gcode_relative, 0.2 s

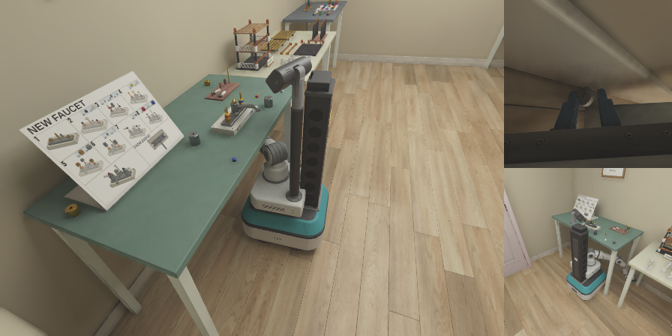R 581 -552 36, 57 -60 -56, 5 -65 76, 25. Base. Camera -238 1114 1457, 29 -71 -64, -95 -31 -8

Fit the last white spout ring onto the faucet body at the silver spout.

G91 G1 X2.2 Y-3.4 Z-3.2
